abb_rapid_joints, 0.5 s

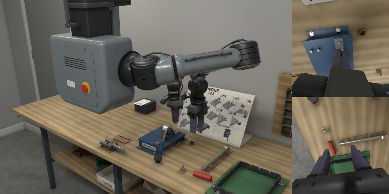R joints 104 49 -120 125 -69 -3 -107, 380 -239 210, 0 0 -100, 100 0 0, 52. L joints 76 4 -94 59 -76 -7 126, 541 3 128, 0 -7 -100, -31 -95 7, 2. Torso joints 567. Base. Camera -702 -908 818, 70 63 -34, 67 -75 -3
T_ROB_R: MoveAbsJ [104.2,49.0,-119.9,124.6,-69.1,-3.2,-107.5], vmax, fine, tool0;
T_ROB_R: g_MoveTo 51.7;
T_ROB_L: MoveAbsJ [76.2,4.4,-93.7,59.2,-75.7,-6.8,125.9], vmax, fine, tool0;
T_ROB_L: g_MoveTo 2.2;
Set_torso [567.1];
Set_base [0.0,0.0,0.0];

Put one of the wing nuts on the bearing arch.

T_ROB_R: MoveAbsJ [104.2,49.0,-119.9,124.6,-69.0,-3.2,-107.6], vmax, fine, tool0;
T_ROB_L: MoveAbsJ [73.5,-2.4,-97.4,46.4,-73.7,-7.1,136.0], vmax, fine, tool0;
T_ROB_L: g_MoveTo 0.2;
Set_base [-0.1,0.0,0.0];
